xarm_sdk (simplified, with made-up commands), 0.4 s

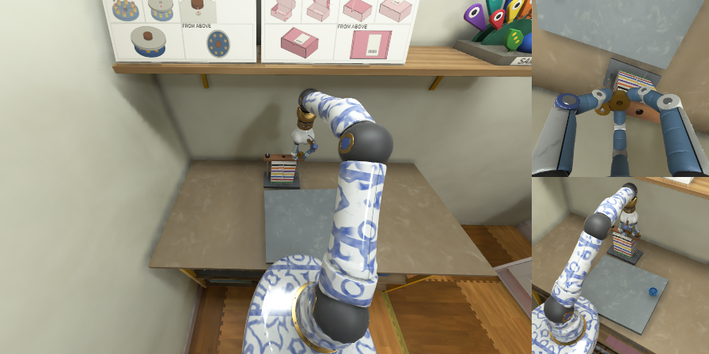R 619 11 243, 0 0 -100, 18 98 0, 24, tips 0 -20 146, 17 9 146, -18 9 146. Base. Camera 18 152 776, 66 1 -75, 1 -100 0
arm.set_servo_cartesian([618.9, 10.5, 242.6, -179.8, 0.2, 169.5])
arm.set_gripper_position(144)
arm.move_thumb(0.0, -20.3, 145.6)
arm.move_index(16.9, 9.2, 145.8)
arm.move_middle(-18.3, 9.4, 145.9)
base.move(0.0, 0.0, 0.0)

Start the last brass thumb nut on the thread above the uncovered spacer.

arm.set_servo_cartesian([633.3, 59.5, 242.1, -179.7, 0.1, 196.6])
arm.set_gripper_position(56)
arm.move_thumb(0.0, -13.4, 142.6)
arm.move_index(8.8, 3.4, 141.8)
arm.move_middle(-10.1, 3.8, 141.9)
base.move(0.0, -0.1, 0.0)
